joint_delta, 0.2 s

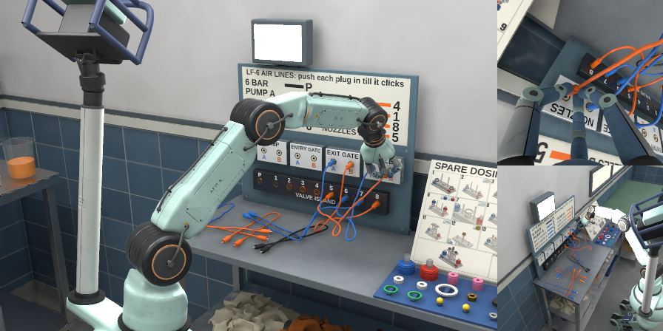R joints 14 32 61 24 49 -130, 705 -106 1081, 54 15 -83, -26 96 0, 5, tips 0 -21 145, 3 2 147, -7 0 148. Torso joints 230. Base. Camera -728 -995 1677, 67 67 -32, 70 -71 -3

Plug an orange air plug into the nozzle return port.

R504525449509545472523t500523489i470481472m534484470 B500500500
